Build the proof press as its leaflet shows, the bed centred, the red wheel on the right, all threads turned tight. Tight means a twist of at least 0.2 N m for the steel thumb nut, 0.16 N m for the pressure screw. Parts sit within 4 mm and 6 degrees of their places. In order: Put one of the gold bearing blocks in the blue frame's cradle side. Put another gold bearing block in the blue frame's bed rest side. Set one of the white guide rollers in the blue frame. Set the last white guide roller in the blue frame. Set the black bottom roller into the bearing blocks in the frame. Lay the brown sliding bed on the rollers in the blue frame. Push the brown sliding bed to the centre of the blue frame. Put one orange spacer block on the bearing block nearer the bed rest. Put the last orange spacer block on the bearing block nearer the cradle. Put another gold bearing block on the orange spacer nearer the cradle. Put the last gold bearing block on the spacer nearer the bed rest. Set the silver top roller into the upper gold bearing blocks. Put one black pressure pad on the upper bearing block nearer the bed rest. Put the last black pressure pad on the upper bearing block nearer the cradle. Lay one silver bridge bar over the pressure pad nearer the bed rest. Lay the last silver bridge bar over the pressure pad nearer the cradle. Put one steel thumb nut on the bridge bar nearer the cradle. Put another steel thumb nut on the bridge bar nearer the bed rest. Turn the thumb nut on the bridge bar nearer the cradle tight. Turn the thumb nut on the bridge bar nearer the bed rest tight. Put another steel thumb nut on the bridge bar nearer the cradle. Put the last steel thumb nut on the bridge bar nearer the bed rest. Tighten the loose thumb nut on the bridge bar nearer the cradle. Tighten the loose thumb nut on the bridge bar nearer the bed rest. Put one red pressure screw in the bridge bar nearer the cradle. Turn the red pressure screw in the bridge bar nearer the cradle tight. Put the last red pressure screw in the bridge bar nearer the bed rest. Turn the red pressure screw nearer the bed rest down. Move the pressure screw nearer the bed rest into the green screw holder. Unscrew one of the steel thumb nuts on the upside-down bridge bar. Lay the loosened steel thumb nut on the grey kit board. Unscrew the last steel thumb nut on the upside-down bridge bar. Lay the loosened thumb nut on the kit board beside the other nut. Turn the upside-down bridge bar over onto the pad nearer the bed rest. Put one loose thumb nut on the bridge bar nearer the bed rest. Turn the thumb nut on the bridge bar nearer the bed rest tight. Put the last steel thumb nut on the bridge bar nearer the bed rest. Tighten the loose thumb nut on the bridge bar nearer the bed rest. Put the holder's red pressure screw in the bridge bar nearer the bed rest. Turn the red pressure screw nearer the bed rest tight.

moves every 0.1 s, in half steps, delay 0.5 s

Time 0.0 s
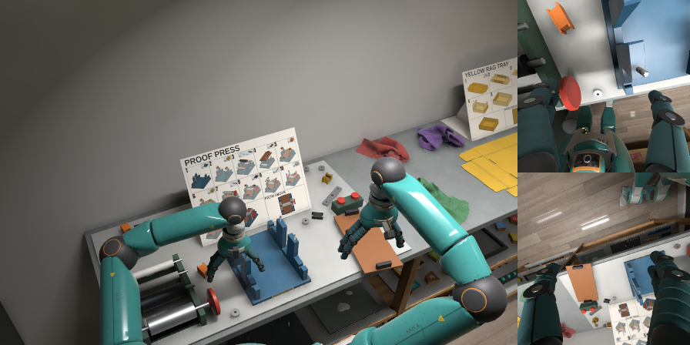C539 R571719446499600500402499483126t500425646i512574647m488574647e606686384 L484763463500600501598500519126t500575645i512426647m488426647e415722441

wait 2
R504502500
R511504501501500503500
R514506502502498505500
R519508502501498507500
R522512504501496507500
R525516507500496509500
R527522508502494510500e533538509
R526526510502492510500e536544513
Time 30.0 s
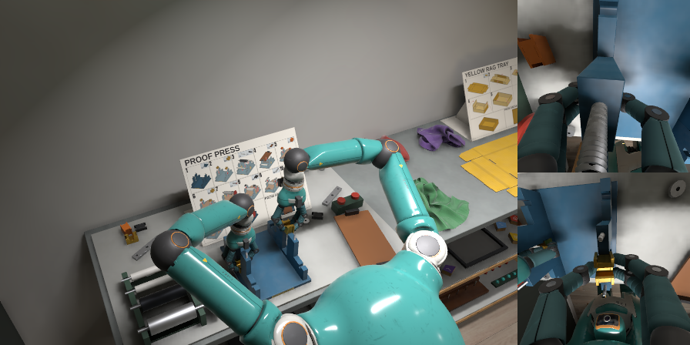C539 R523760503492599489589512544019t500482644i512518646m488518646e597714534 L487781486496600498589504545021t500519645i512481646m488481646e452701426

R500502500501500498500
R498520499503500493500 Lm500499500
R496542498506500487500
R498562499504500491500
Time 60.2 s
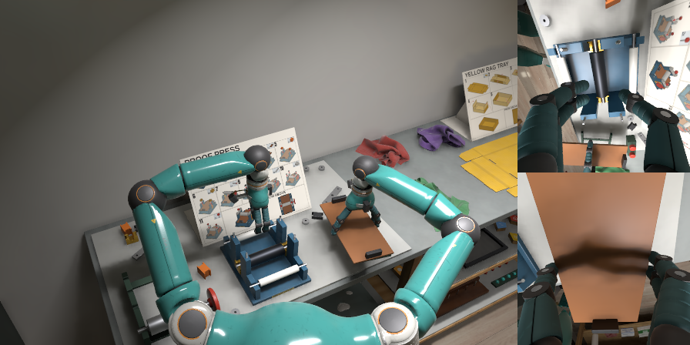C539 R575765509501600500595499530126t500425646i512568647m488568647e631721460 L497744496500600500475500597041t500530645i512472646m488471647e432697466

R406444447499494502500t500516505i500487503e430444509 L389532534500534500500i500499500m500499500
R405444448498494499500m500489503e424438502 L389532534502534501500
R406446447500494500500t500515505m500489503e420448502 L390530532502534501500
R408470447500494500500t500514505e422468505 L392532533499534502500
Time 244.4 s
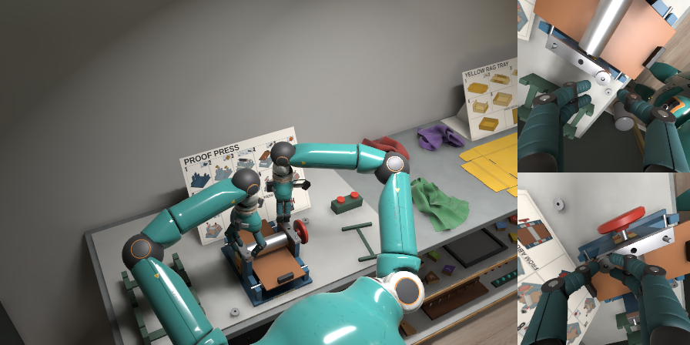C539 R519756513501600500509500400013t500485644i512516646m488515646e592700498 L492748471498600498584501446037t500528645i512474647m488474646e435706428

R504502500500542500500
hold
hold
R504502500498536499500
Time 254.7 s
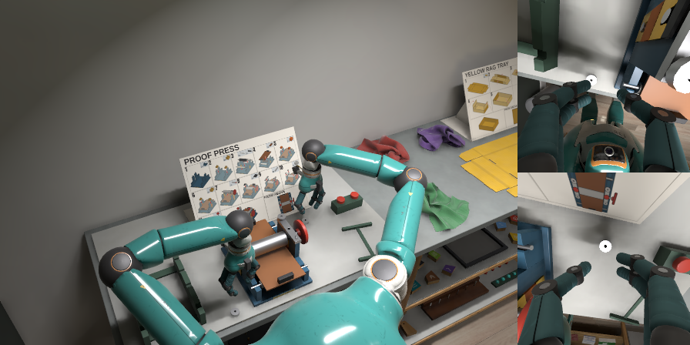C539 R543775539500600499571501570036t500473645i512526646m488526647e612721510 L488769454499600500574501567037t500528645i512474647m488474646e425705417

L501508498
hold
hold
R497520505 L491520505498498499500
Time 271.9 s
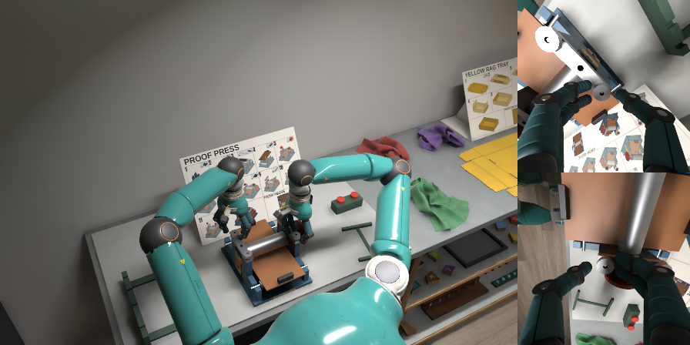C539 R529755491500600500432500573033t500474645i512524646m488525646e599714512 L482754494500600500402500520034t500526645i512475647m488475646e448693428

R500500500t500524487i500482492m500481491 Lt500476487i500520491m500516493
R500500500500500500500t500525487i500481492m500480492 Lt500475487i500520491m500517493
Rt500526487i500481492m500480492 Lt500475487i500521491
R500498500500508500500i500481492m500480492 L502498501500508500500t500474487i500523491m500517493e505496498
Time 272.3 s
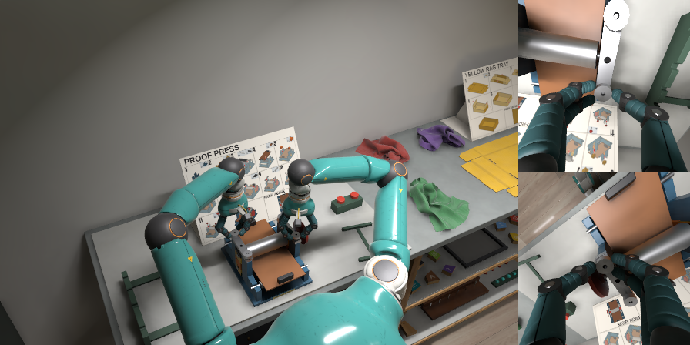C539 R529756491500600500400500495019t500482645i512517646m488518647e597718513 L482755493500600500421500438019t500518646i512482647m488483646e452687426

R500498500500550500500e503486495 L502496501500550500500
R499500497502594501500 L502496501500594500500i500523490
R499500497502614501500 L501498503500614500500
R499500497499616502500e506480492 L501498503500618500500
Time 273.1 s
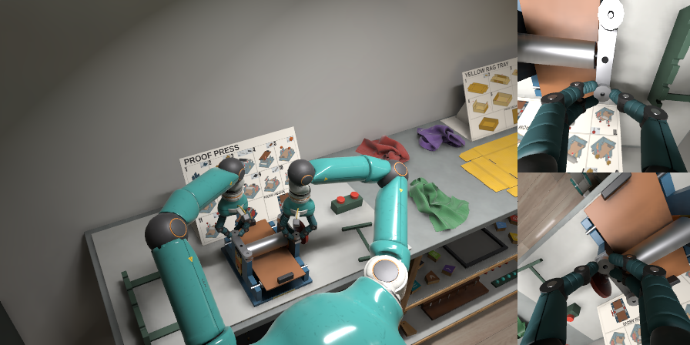C539 R529756491500600500402500522014t500484644i512515645m488515646e598717513 L482755494500600500408500460014t500516644i512483646m488486645e451688427

R496500498499618502500 L501496503501618498500e490520506
R496500500499618502500 L501498503501618498500
R497498501499616502500e500482491 L502496501502618501500
R497500501499616502500 L502496501502618501500t500476488i500524489m500517493
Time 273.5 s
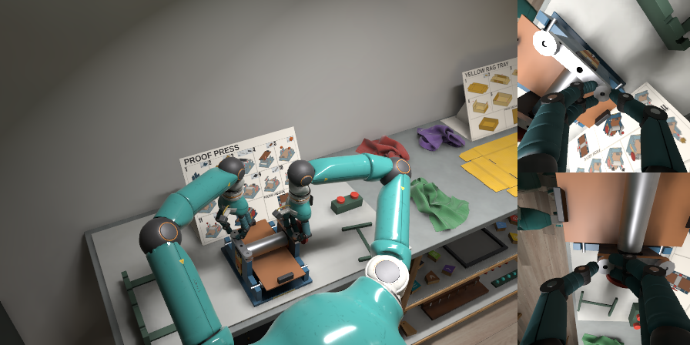C539 R529756491500600500456500590014t500484644i512515645m488515646e599713511 L482755494500600500412500547014t500516644i512483646m488486645e446695429

R497500501499618502500 L502496501501618498500
R497498501499618502500t500523489i500482492m500481492e502484492 L502496501501618498500
R499500502500618500500 L502496501500618500500
R499500502500618500500 L502496501502618501500e497514505
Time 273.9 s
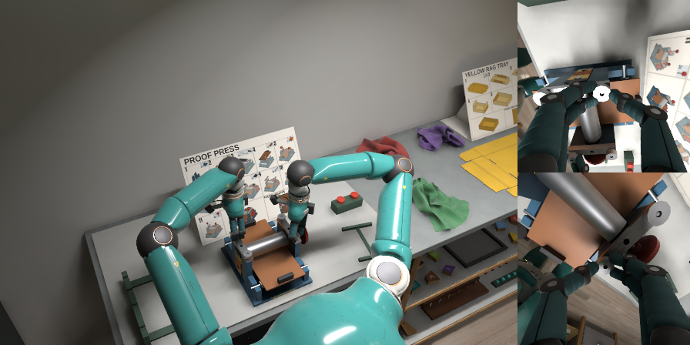C539 R528756491500600500543500591014t500485644i512515646m488515646e600710510 L483755494501600500482501598014t500515644i512483646m488486645e444700431

R499498502499618502500e504484491 L502496501501618498500
R499498502501618503500 L502496501501618498500
R502500501501618503500 L502496501501618498500t500477489i500523490
R502500501499618502500e504486491 L502496501501618498500
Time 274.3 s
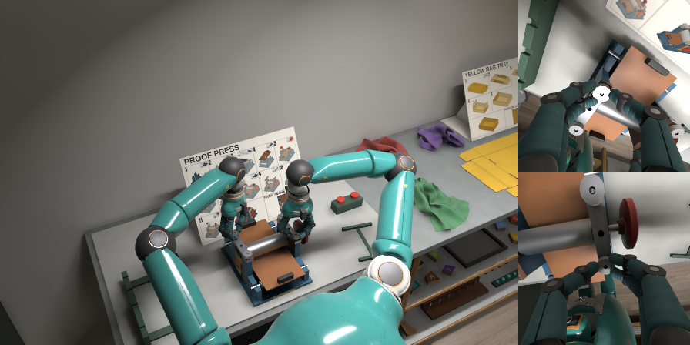C539 R528756491500600500597500524014t500485644i512515646m488515646e601707508 L483755494501600499565500576014t500515644i512483646m488485645e442705433

R502500501499618502500t500522489m500482493 L501496503501618498500
R502500501500618500500 L502496501501618498500
R501500498500618500500e502484490 L504496502501618498500t500478489i500521491m500515494e498510504
R501498498501616503500t500517493i500487495m500487495 L504496502501618498500t500483492i500516493m500511495
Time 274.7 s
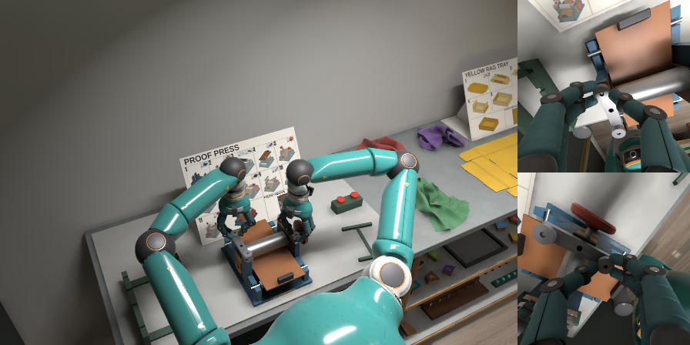C539 R528756492500600500579500439014t500485644i512515646m488515646e601704506 L483755493499600499600500496014t500515644i512483646m488485645e441709434

R501498498501616503500t500506498i500495499m500496499 L504496502501618498500t500494498i500506498m500504499
R501500498499610502500t500499500i500501500m500501500 L504496502500610500500t500501500i500499500m500499500
R501500498500568500500t500498500i500502500m500502500e502488492 L504496502500570500500t500502500i500498500m500498500
R500500500500516500500t500498500i500504500m500503500 L504498500500516500500t500502500i500497500m500496500
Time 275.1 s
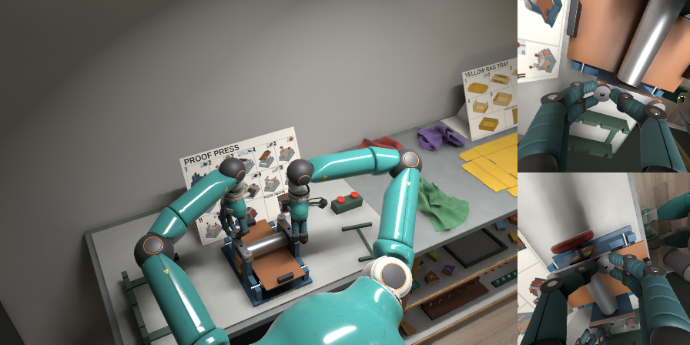C539 R529756492500600500502500400014t500484644i512515646m488515646e602701505 L483755493499600500560500420014t500516645i512483646m488486645e439713435

R500498500500454500500t500497500i500504500m500504500 L503498499500454500500t500502499i500495500m500496500e502488496
R499498502501406498500t500494500i500507500m500508500 L503498499500406500500t500506499i500494500m500492500
R499500502501386498500t500493500m500506500 L502498501500386500500t500507500i500495500m500493501
R497500501501382498500t500495500 L502502501498384499500t500505501
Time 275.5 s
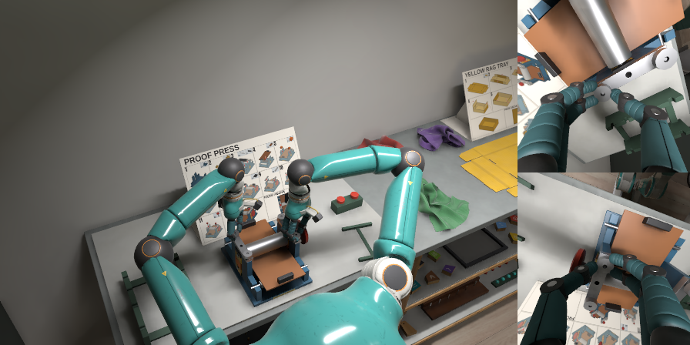C539 R529756492500600500425500434016t500482645i512516646m488516646e603699503 L482755493499600500478500403017t500518645i512483647m488485646e439716436

R497500501501382498500t500498500e497510507 L502500501500382500500t500502501
R498500499500384500500 L502500501500382500500
R498498499500384500500 L502500501500382500500t500499500e505478494
R498500499501382498500 L501500503499382502500
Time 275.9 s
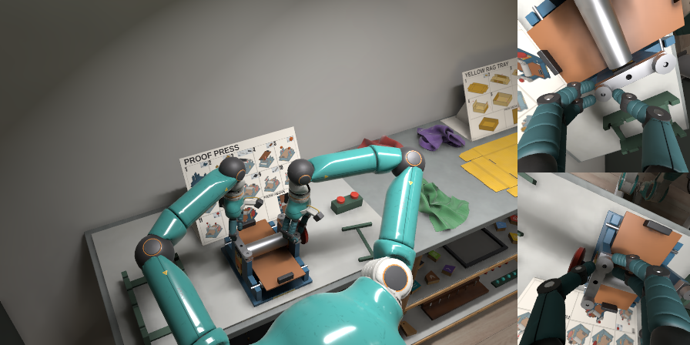C539 R529756492500600500445500417025t500478645i512520646m488521646e603699503 L483754493500600500504500400025t500522645i512478646m488480646e439714436

R498500499501382498500i500501500e495508506 L499500502499382502500
R499500497501382498500 L501500503500382500500
R499500497501382498500 L499500502500384500500
R499500497499382497500e497512507 L496500503500384500500
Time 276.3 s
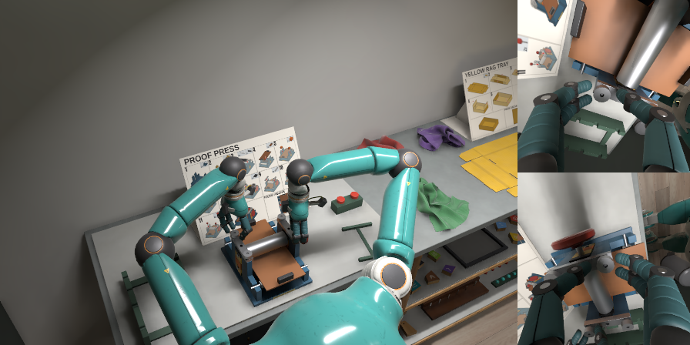C539 R528756492500600500530500405033t500474645i512524646m488524646e602702505 L483754493500600500580500440034t500527646i512475647m488475647e440712435

R501500498499382497500 L496498503500382500500
R501500498500382500500 L497500501500382500500e509474491
R501500498500384500500 L499500502499382502500
R503500499501384498500e497510505 L500500500499382502500
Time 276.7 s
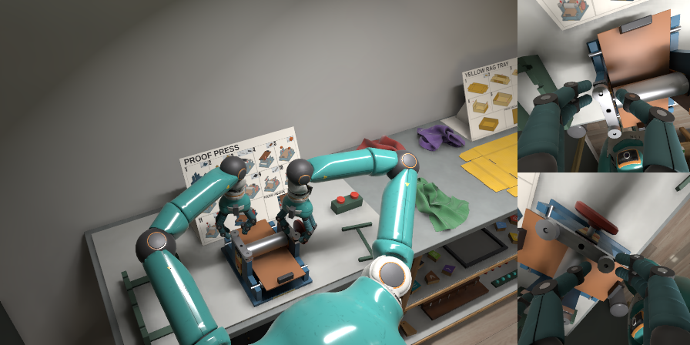C539 R528755492500600500593501464034t500474645i512525646m488524646e601704507 L484754494500600499597500525034t500526646i512475647m488475647e441707434

R503500499501382498500 L498500499500382500500
R501500498501382498500 L496500498502382501500
R501500498501382498500e499512506 L496500498500384500500
R504500502501382498500 L498500499500384500500
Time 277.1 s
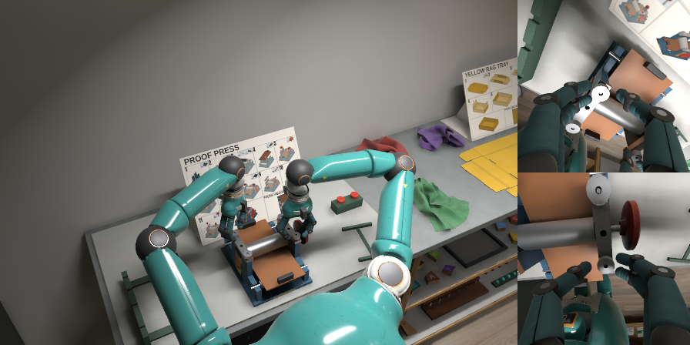C539 R528756491500600500580500560034t500474645i512525646m488524646e600709509 L483754494501600500531500595034t500526646i512475647m488475647e443701432

R504500502498384499500 L498498499500382500500
R502500501499384497500e497516507 L499500497500382500500
R501500503501382498500 L499500497500382500500e520470490
R501502503501382498500t500504500i500497500m500497500 L502502496499384502500t500496500i500504500m500504500
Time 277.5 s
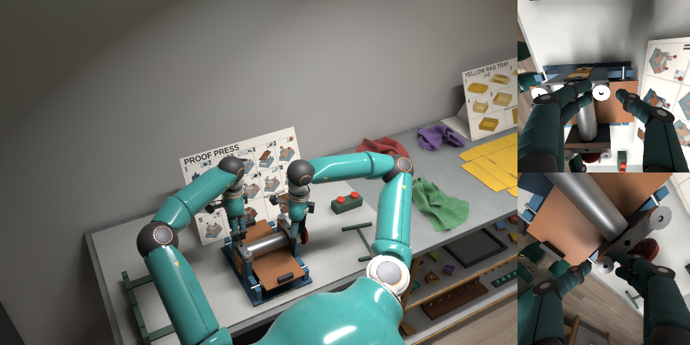C539 R528756491500600500515500599034t500474645i512525646m488524646e599711510 L482754494500600500454500589034t500526646i512475647m488475647e444698430

R501502503501382498500t500511500i500489500m500489500 L502502496500384500500t500489500i500511500m500511500
R501502503501390498500t500511500e495516506 L501500498500390500500t500493498i500505499m500506499
R499500502500432500500t500502500i500499500m500498500 L500498500500432500500t500498500i500502500m500502500
Rt500511495i500493497m500493497 L500500500500476500500t500498499i500502499m500502499
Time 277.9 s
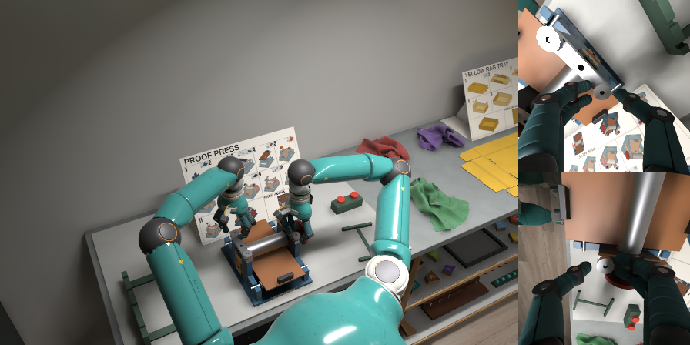C539 R529756491500600500432500573034t500474645i512525646m488524646e599714512 L482754494500600501402500520034t500526646i512475647m488475647e447693428

Rt500521489i500486494m500485493 L500500500t500486495i500511497m500510497
Rt500524488i500483493m500482492 Lt500476489i500519493m500519493
R498498499500508500500m500483493 L500500500500510500500t500471486i500522491m500522491
R499498497500550500500t500524488i500483493m500482493 L502500501500550500500m500520491
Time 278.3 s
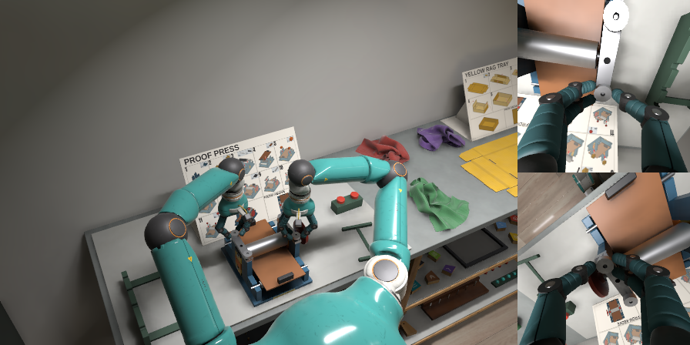C539 R529756492500600500400500495019t500481645i512518646m488517647e598718513 L482755493500600500422500438020t500519645i512482647m488482647e452687426

R499500497500594500500t500525487i500482493m500481492 L502498501500594500500t500473486
R499498497499614502500m500481492e506480492 L502498501499614497500t500474486m500517492
R497498496499618502500 L502500501498620499500t500475487i500520491
R497498496499618502500 L502498501500620500500
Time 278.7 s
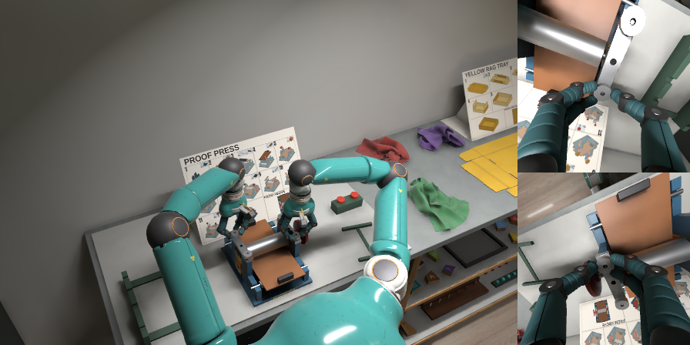C539 R529756492500600500401500485015t500484644i512516645m488516645e598718513 L482755493500600500429500430016t500517645i512484646m488485646e452686426

R497498496499618502500e506480492 L502498501500618500500t500476488m500516493e487520505
R496498498501618503500 L500498500500618500500
R496498498501618503500 L500498500500618500500t500481492i500517494m500512496
R496498500499618502500e502482492 L499498502501618498500t500484493i500515494m500510496
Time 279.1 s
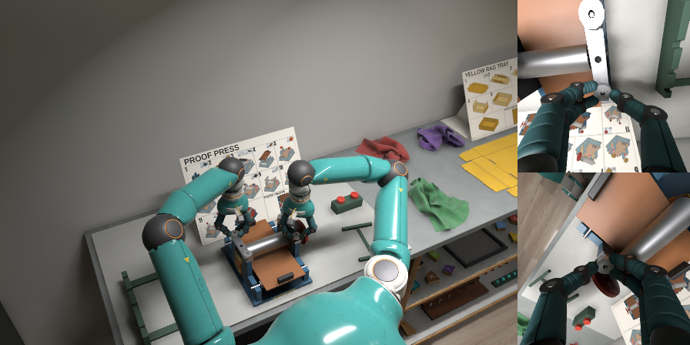C539 R529756491500600500409500543014t500484644i512515645m488515645e598716512 L482755494500600500402500481014t500516644i512484646m488486645e449691428

R496498500499618502500 L501498503501618498500
R496498500499616502500 L502500501500616500500t500482492i500517493m500513495
R497498501499616502500e502484492 L501500503500616500500t500480491i500519492m500515494e495516506
R496498503499618502500i500481492m500480492 L501498503501618498500t500478489i500521491m500517492
